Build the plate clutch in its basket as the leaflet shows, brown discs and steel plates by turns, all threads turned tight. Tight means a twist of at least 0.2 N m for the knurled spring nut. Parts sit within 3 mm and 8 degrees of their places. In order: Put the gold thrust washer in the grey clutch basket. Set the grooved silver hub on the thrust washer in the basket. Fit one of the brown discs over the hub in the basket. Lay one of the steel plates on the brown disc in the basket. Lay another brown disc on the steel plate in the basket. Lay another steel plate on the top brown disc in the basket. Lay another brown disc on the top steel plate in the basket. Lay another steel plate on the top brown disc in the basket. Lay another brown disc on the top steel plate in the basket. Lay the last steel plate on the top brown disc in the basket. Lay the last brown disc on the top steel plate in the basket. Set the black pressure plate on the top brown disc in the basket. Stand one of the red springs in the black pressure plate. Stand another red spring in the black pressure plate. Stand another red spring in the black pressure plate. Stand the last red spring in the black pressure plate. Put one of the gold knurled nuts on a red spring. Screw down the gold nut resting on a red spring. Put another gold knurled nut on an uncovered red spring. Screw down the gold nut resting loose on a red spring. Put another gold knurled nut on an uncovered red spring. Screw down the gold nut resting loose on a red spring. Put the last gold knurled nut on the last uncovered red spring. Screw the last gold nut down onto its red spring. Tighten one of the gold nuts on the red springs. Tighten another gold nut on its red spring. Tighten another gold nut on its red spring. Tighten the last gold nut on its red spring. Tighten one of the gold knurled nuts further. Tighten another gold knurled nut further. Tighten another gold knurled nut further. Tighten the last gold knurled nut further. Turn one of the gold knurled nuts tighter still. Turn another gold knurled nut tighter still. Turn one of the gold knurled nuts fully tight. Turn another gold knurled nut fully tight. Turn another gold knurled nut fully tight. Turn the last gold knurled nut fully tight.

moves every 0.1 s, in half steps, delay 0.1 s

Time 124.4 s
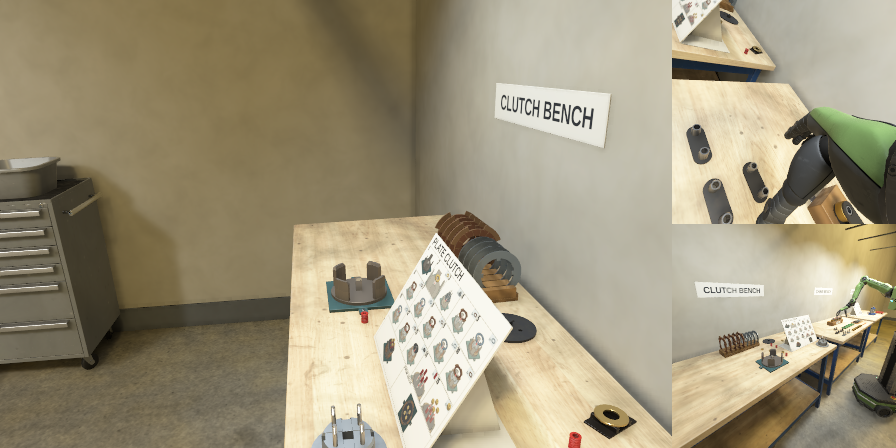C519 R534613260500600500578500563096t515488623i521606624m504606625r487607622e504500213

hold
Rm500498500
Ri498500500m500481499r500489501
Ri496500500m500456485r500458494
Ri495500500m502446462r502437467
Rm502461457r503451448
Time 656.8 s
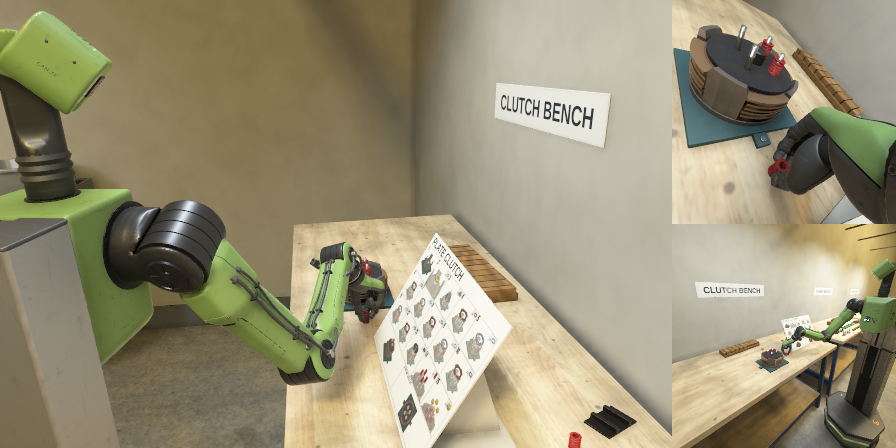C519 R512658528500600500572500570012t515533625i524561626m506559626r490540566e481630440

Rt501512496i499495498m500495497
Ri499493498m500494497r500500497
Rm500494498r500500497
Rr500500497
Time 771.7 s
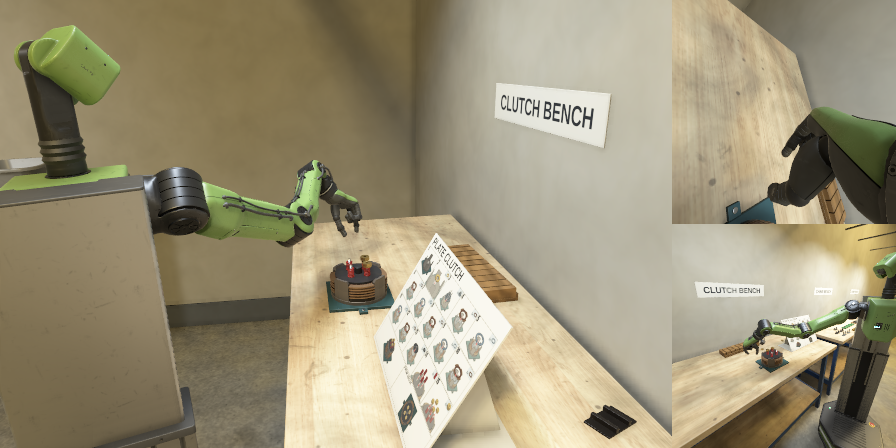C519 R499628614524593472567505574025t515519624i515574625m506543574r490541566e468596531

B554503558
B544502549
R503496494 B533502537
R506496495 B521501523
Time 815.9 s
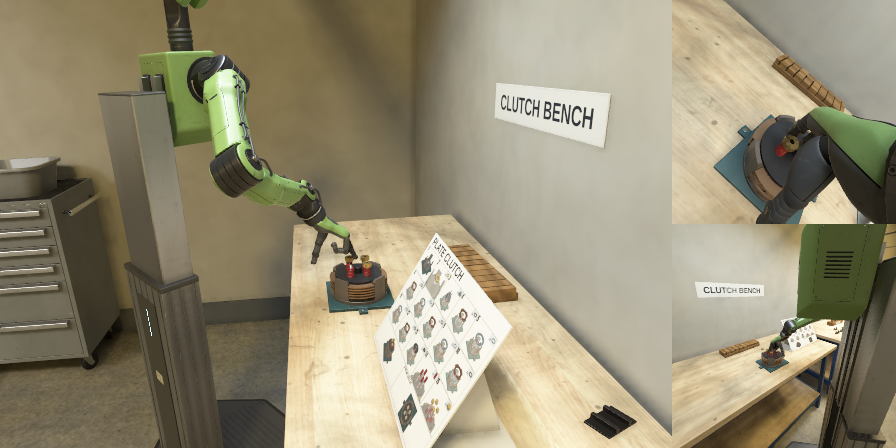C519 R492635569493600499596507526075t515488623i518613621m506543575r490540566e446554500

R494498487499506502500i496494502
R488500489499504502500i497493503
R484500490499502502500i499493503
R482498495499500502500i501493503
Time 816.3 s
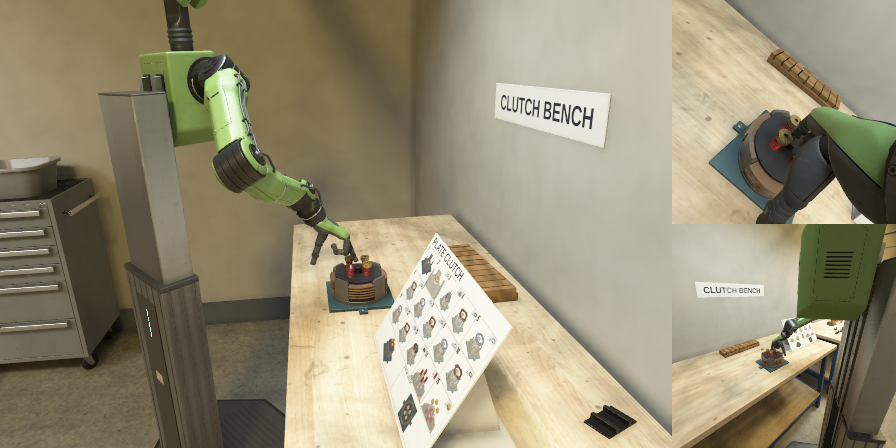C519 R492635566491600498597509522073t515488623i512610622m506543575r490540566e447551499

R481498499i502494503
R483498505501496502500i503496502
R483498507i504498501
R487498512501494502500i504501500
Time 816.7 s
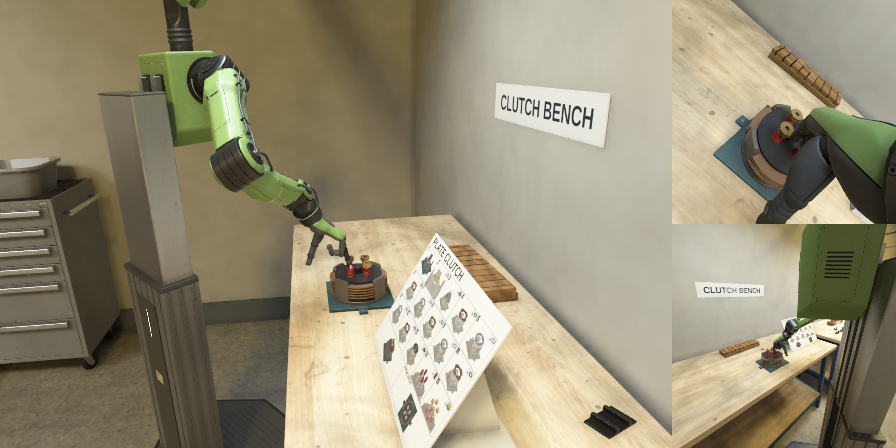C519 R489635565489599497597511522069t515488623i512602625m506543575r490540566e446550498

R488498516502494499500
R493498519502492499500i505505499
R497500518502492499500i505508498
R501500516501494498500i503510497
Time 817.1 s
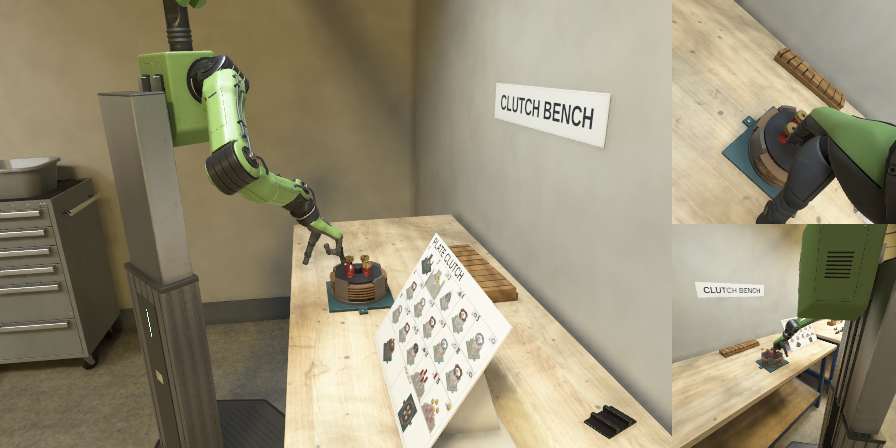C519 R486635567489599498596511525067t515488623i515598626m506543575r490540566e444552499

R507500515503496497500i502511496
R510500514503496497500i501513496
R514502512i500514495
R517502507501500498500i500515494
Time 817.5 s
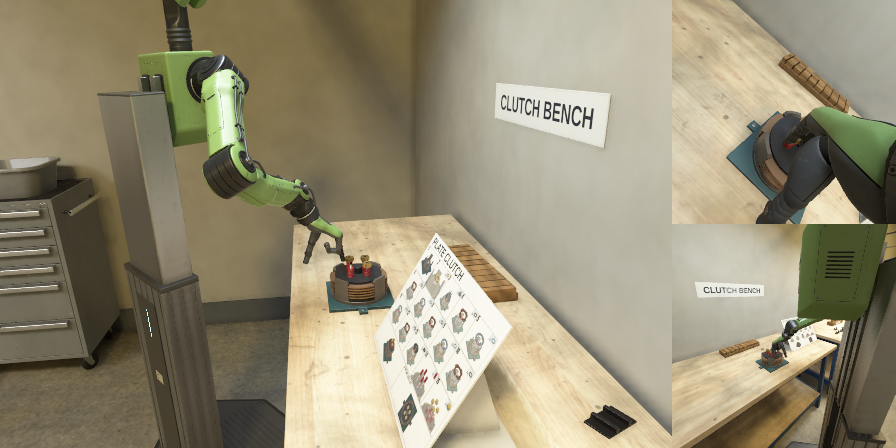C519 R487635569491600499595509529068t515488623i518598626m506543575r490540566e442555500

R520502502499502498500i499512495
R520500496499502498500
R517500493499504498500
R512500490500504500500i497501499
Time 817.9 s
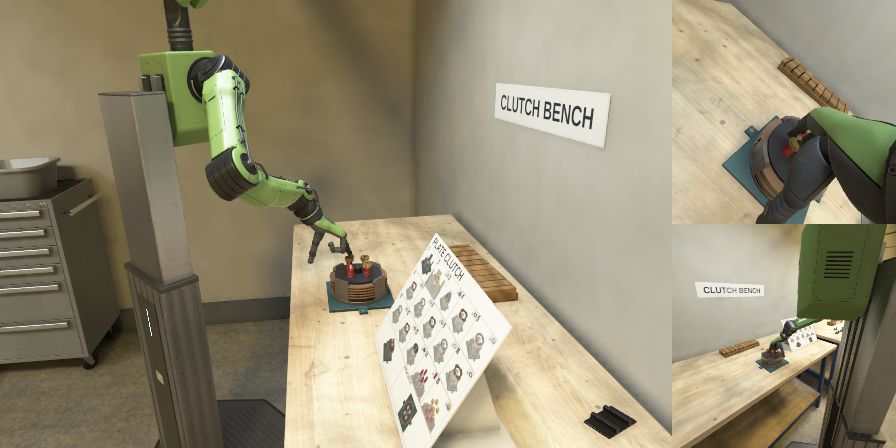C519 R490635570493600499596507529075t515488623i519612621m506543575r490540566e443556501

R508500491500506500500i497499500
R505500488498506501500i496497501
R502500485i496496501
R497500484499504502500i496495502
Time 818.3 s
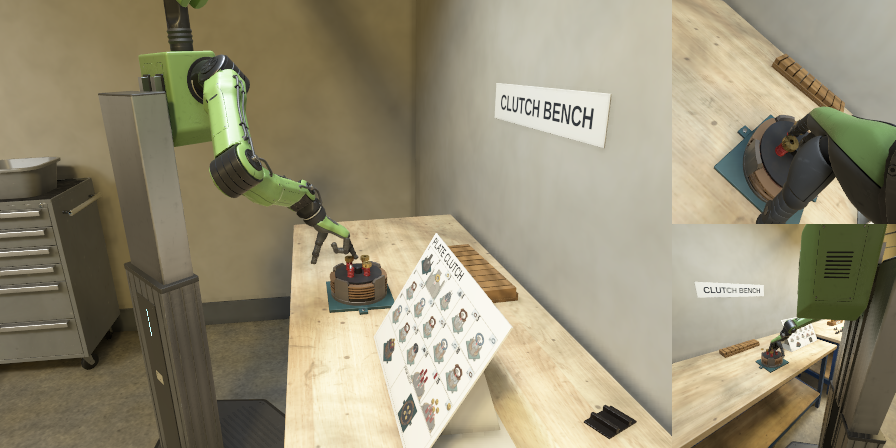C519 R492635569493600499596507525075t515488623i517612621m506543575r490540566e446554500

R493500485499506502500i498494502
R488498489i499493503
R486498494499502502500i501493503
R484498496499500502500i502493503
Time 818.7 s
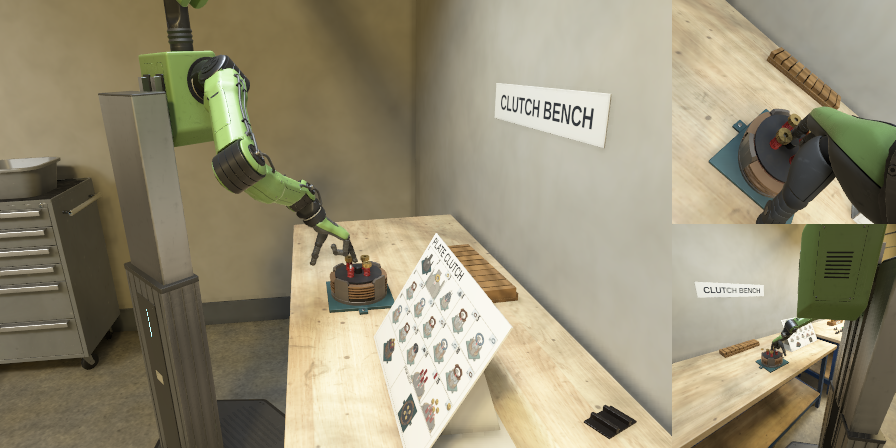C519 R492635565491600498597509522073t515488623i512610622m506543575r490540566e447551499

R484498501i503494503
R488498502501498502500i503494503
Ri504496502
Ri504498501
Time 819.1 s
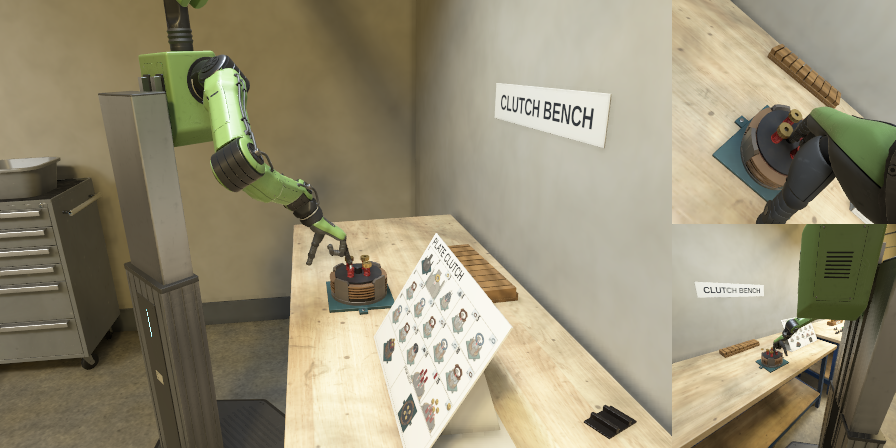C519 R489635565490599497597511521070t515488623i512604624m506543575r490540566e447550498

Ri504499501
Ri504500500
Ri504502500
Ri504503499
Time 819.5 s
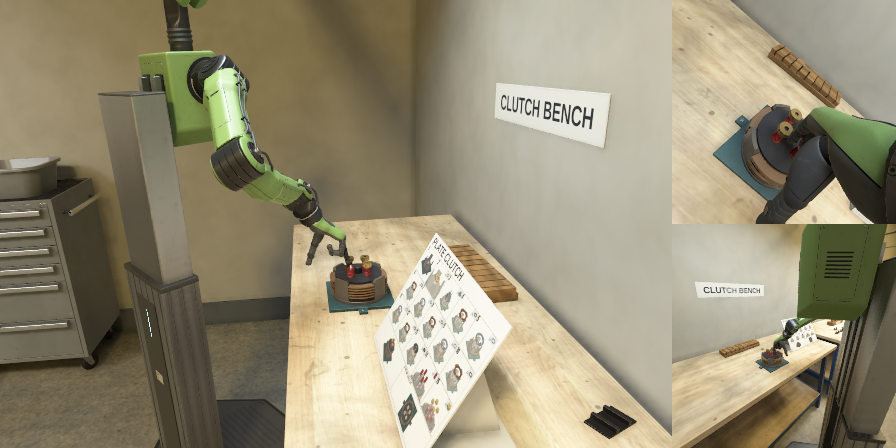C519 R489635564489599497597511521069t515488623i514601625m506543575r490540566e447550498

R493498506i504504499
R488498510501496502500i504505499
R487498512502492501500i504505499
R487498519502492499500i505505499
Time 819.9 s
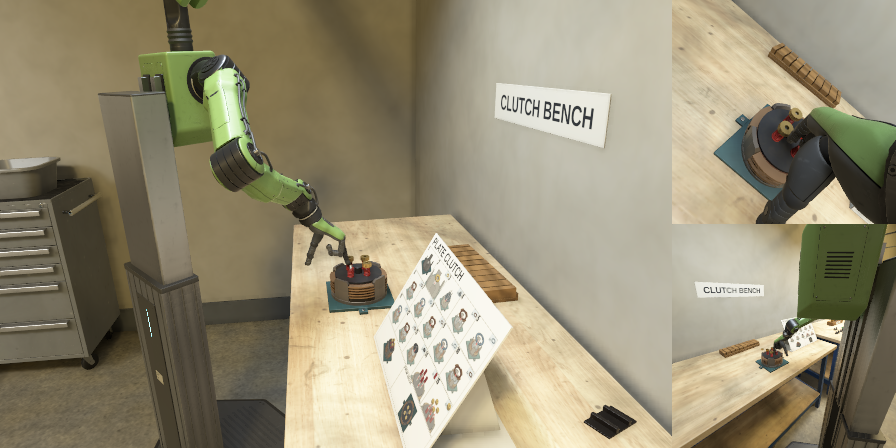C519 R488635564489599497597511521070t515488623i514603624m506543575r490540566e446550498

R490498522502492499500
R493498525504490499500i508502500
R498498528503488497500i511502500
R501498531505488496500i512503500
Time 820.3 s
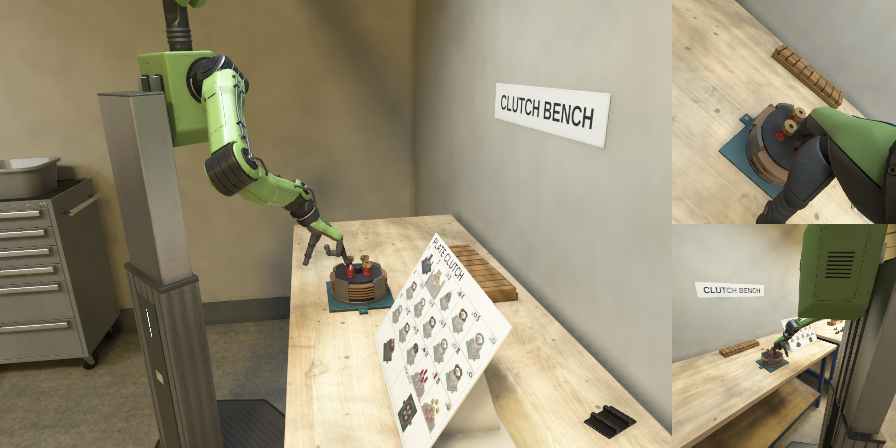C519 R487635565489599497597511523071t515488623i510605623m506543575r490540566e444553499

R502500529i512510498
R509502516501492498500i507515495
R513502509i503515495
R513502500501498498500i496504498
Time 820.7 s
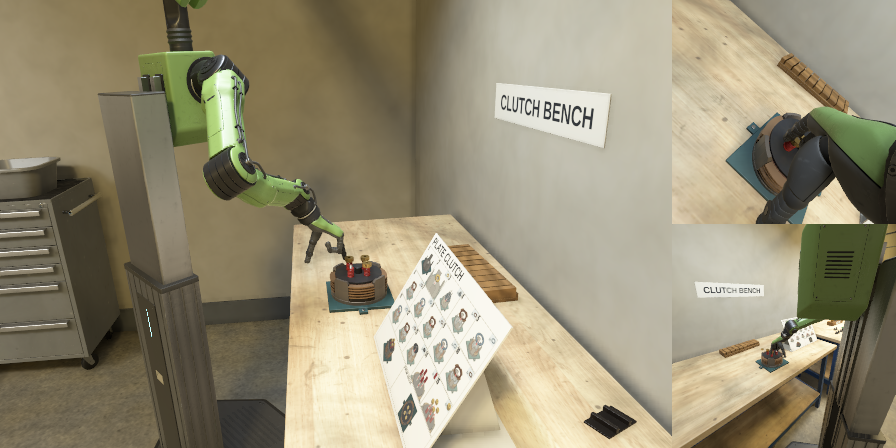C519 R488635571491600498596509528071t515488623i522605625m506543575r490540566e442556500

R511500495501502498500i493499500
R511498495
R510500493500504500500i495497501
R511502488498506501500
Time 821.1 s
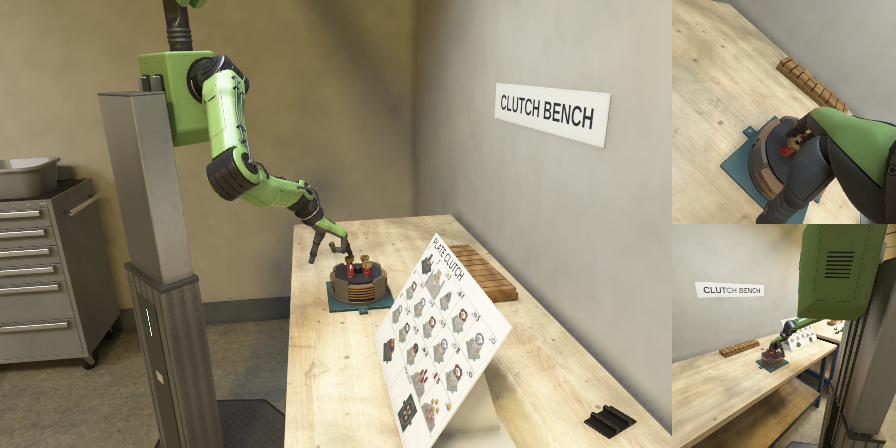C519 R491635570493600499596507528072t515488623i520608623m506543575r490540566e444556501

R509500483498506501500i494497500
R504500480498506501500i495496501
R499500482499508502500i495494501
R495500485i495492503
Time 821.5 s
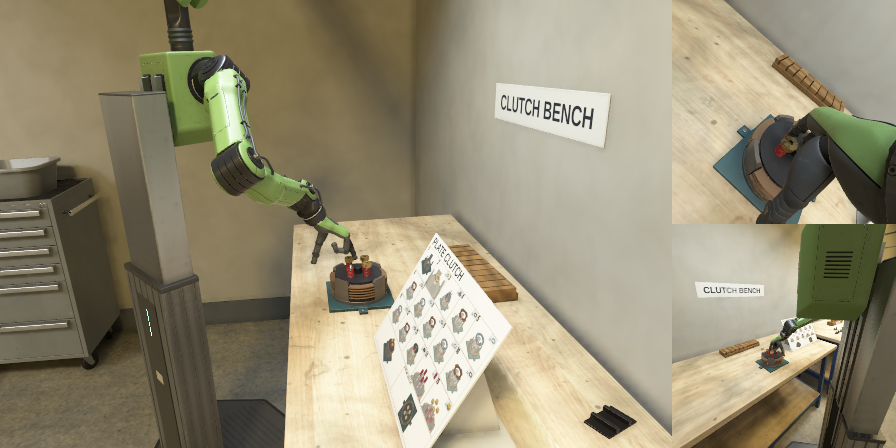C519 R492635568493600499596508526074t515488623i517611622m506543575r490540566e446553500

R490500488499506502500i497491503
R486500489497504503500i499491503
R484498494499502502500i501492503
R483498499i503493503
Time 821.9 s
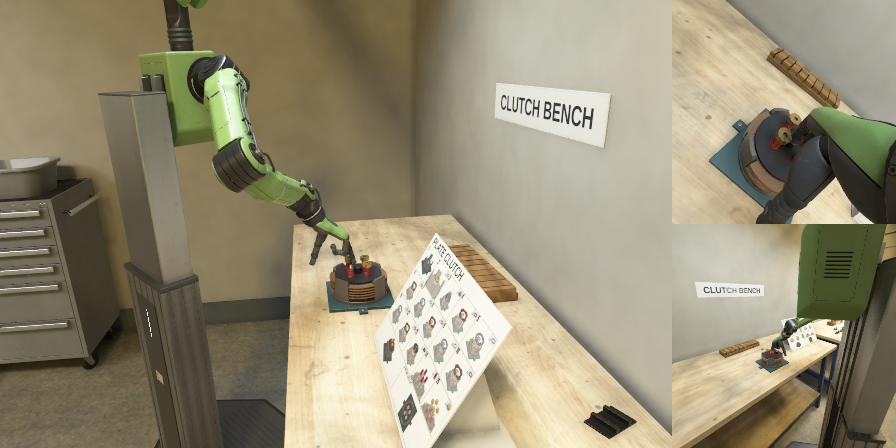C519 R491635565491600498597509522072t515488623i511606623m506543575r490540566e447551499

R482498503501498502500i503497501
R483498507501496502500i504499501
R486498510501494502500i504502500
R489498512500494500500i504506499
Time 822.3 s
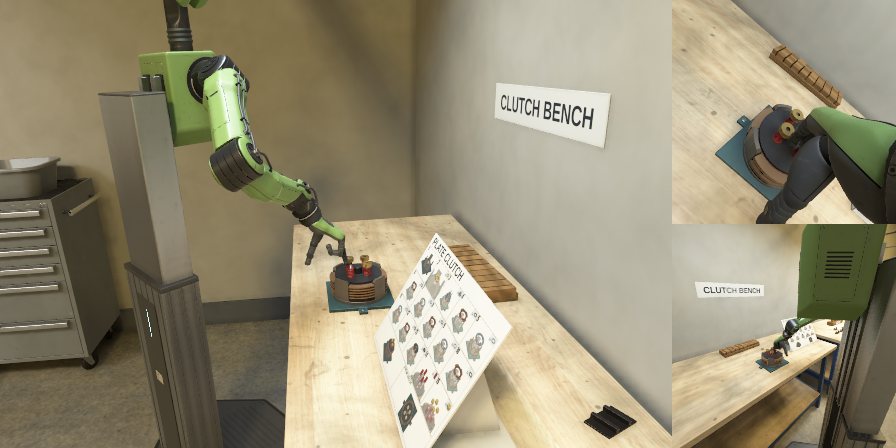C519 R488635565489599498597511522067t515488623i512598626m506543575r490540566e446551498

R493500517502492499500i505506499
R496500520502492499500i506507498
R500500521503492497500i507509498
R504500520i506511497
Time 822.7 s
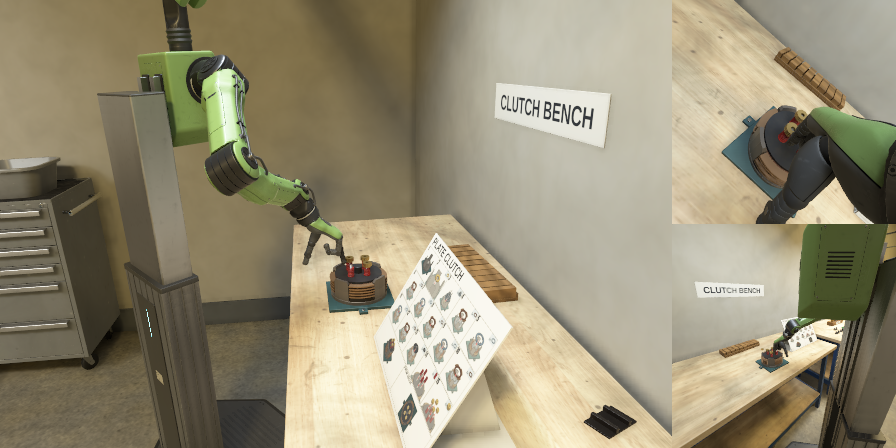C519 R486635567490599497596511526068t515488623i513598626m506543575r490540566e443553499

R505494517501494498500i503513496
R504486520501496498500i503516495
R511480516501502498500i502512495
R521476508501508496500i498503499
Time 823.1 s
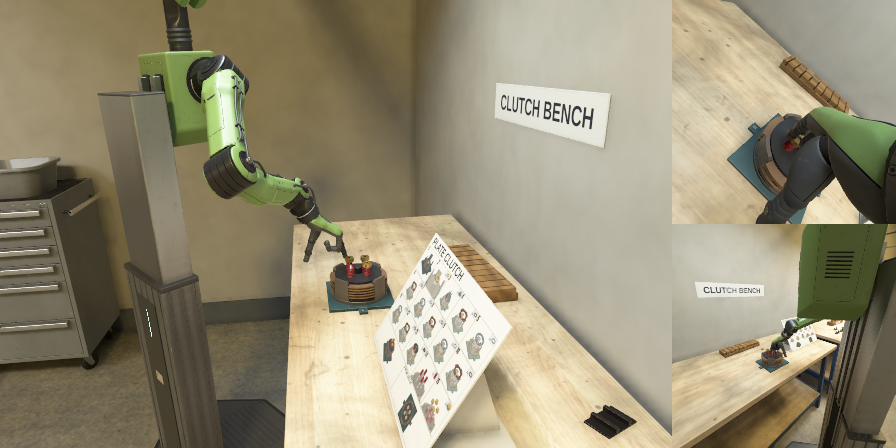C519 R487634571491600498595509529073t515488623i519608623m506543575r490540566e442555500

R543480504500508494500i496497501
R564490497501508489500i496496501
R568496496501508489500
R556498498502506491500i499498501
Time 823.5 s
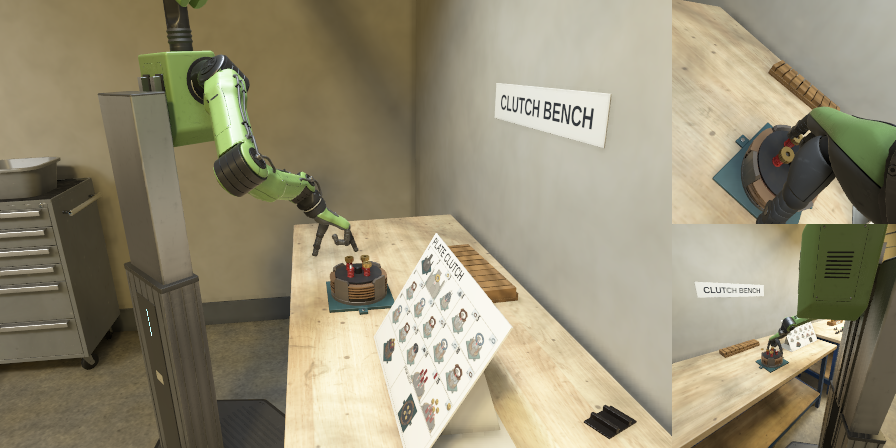C519 R495630571496600499597504524072t515488623i516608623m506543575r490540566e449554501

R532498501
R513498500
R502498501
hold
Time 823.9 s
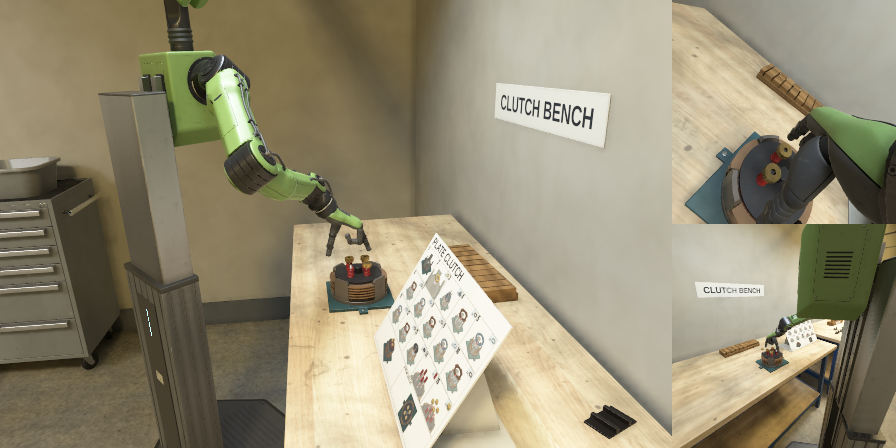C519 R503630571500600500598500521071t515488623i515606624m506543575r490540566e453553502

hold
hold
hold
hold
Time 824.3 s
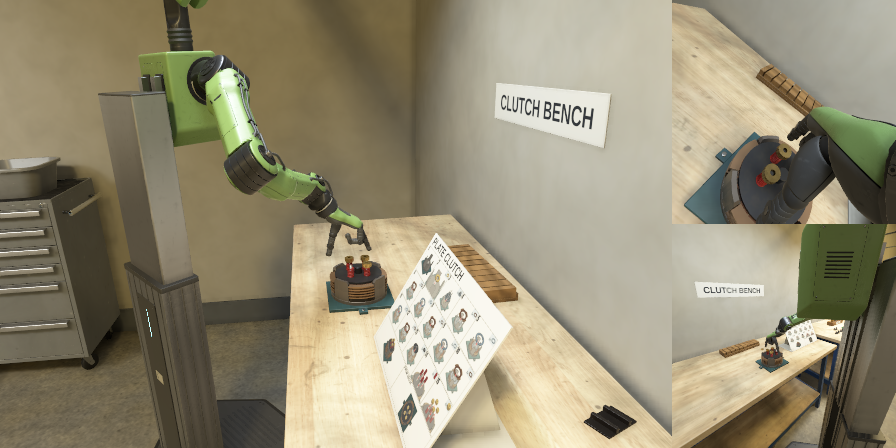C519 R503630571500600500598500521071t515488623i515606624m506543575r490540566e453553502

hold
hold
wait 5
R480502502499498502500
R459504502498496507500
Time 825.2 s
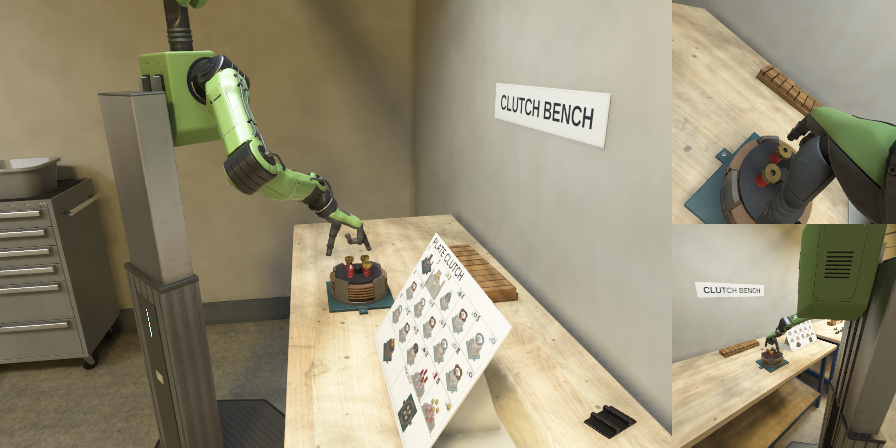C519 R503630571500600500598500521071t515488623i515606624m506543575r490540566e453553502

R440502501498494509500
R434502501499492511500
R435504501499492511500
R448510499500492508500
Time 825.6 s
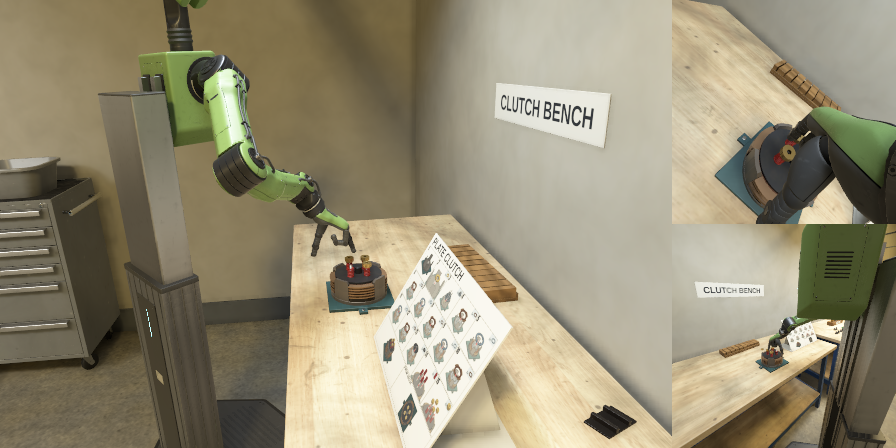C519 R491631572494600499596507526071t515488623i515606624m506543575r490540566e447554500

R470520497499492504500
R490528495501494502500
R510522497502498499500
R521510500501502498500
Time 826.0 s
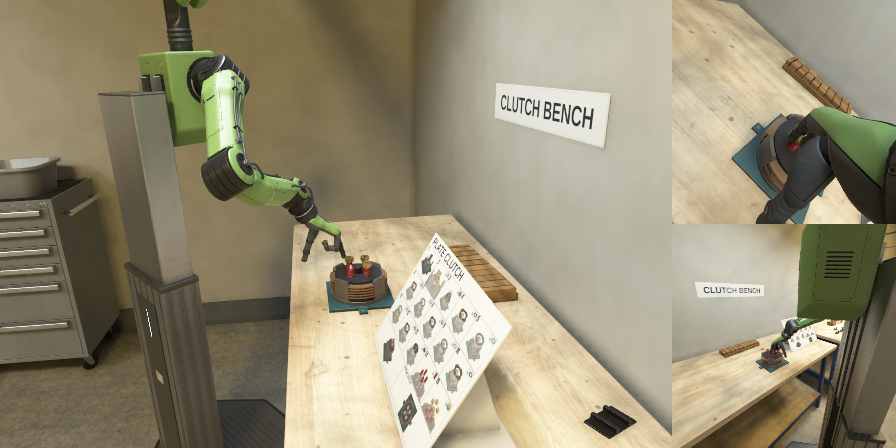C519 R485635571491600498595509531071t515488623i515606624m506543575r490540566e441556500

R523502499
R520500496499504498500
R519500494499504498500i498503499
R518502490499506498500
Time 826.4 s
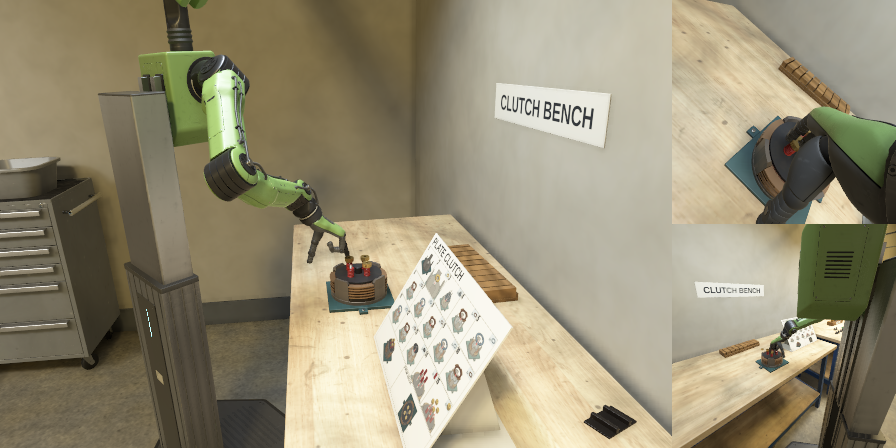C519 R489635571493600499595507529070t515488623i518602625m506543575r490540566e442556501

R515502487i496506497
R514502483498506501500i496508497
R511502480496508501500i496507497
R508504477
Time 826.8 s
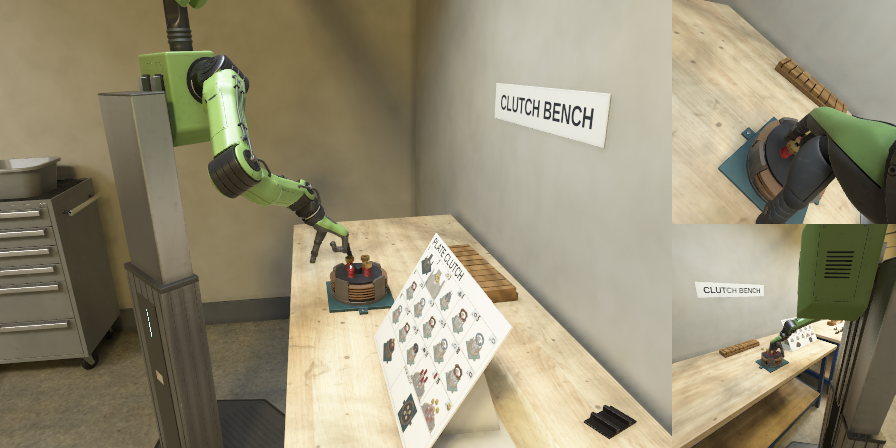C519 R492635570493600500596507528070t515488623i520604625m506543575r490540566e445555500

R499502477497508503500i494503498
R494500481499508502500i494498500
R488498489499506502500i495496501
R485498492499504502500i497495502
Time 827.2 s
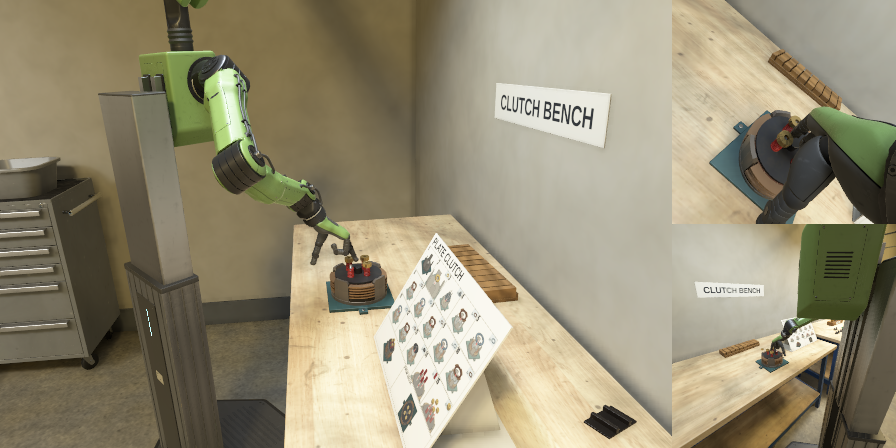C519 R492635566492600498597509523074t515488623i512611621m506543575r490540566e447552499

R484498496499502502500i500495502
R485498498499498502500i502495502
R484498503501496502500i503495503
R483498505501496502500i505493503
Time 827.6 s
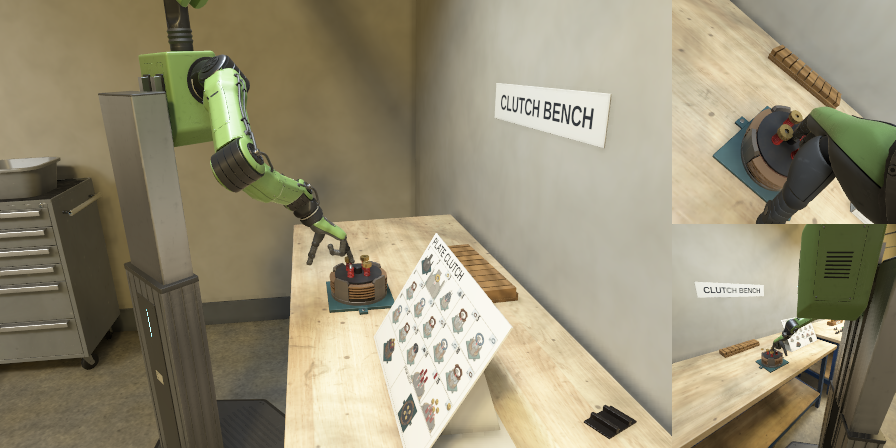C519 R489635565490599497597511522074t515488623i510610621m506543575r490540566e447551498

R483500512501494502500i506491504
R482500518502492499500i506491504
R487498521502492499500i507494503
R489498524504490499500i508493504
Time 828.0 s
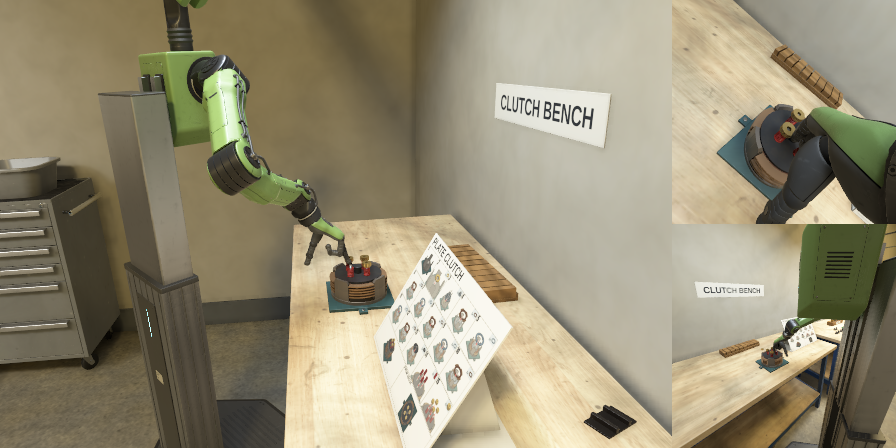C519 R488635565490599497597511523072t515488623i510607622m506543575r490540566e445552499

R490498528504488499500i509494503
R490500530504486499500i510495503
R491500532504486499500i511495503
R492500534506484498500i512496503
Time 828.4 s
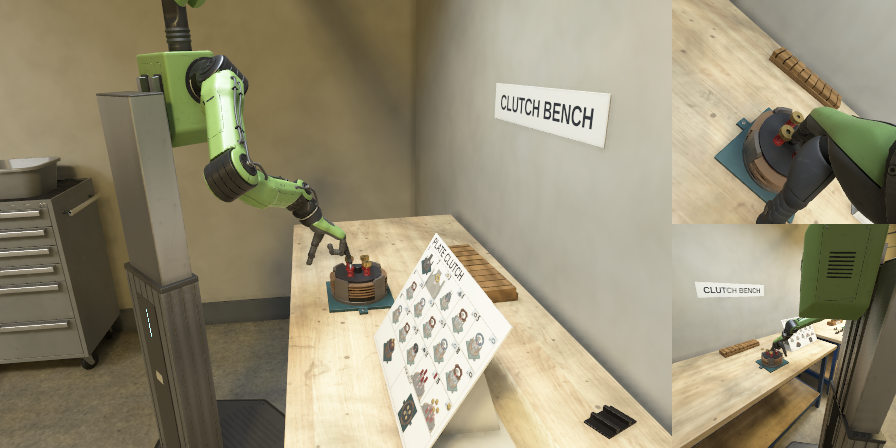C519 R490635566491600497597509522070t515488623i510604624m506543575r490540566e443556500

R493500531506484498500i513498502
R493500531506486498500i513502501
R492502530i514507499
R494500527504488501500i515511498
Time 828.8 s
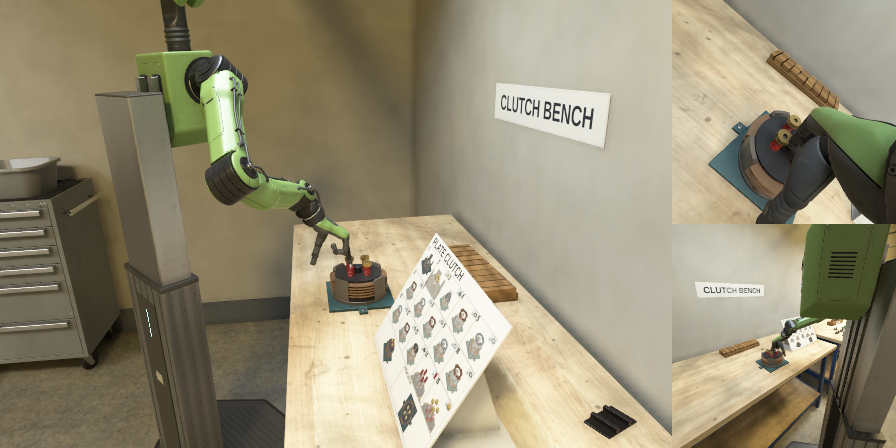C519 R492635567493600498597507522065t515488623i511593627m506543574r490540566e443557501

R491500519502490501500i516510498
R487502491497496503500i503503499
R493498475499500502500i494501499
R498500471501502502500i492500500
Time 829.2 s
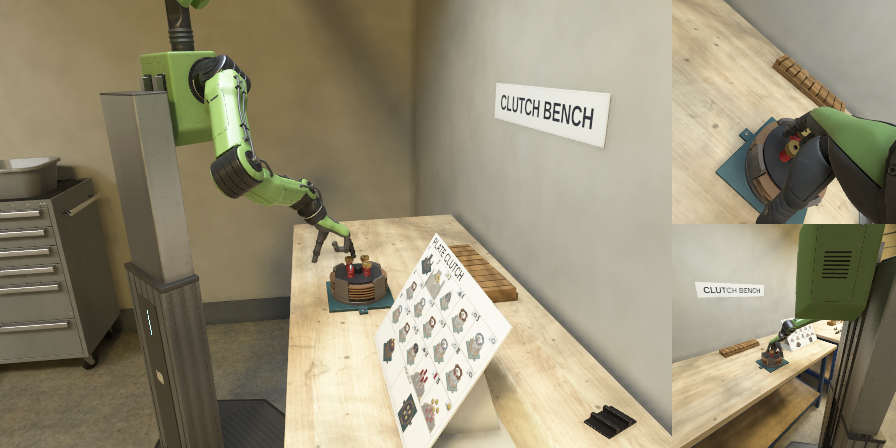C519 R492635571493600498597507525072t515488623i524607624m506543575r490540566e445556501

R498502478499504502500
R495500485497504503500i494495502
R489498491497504503500i495491503
R483500493i495490503
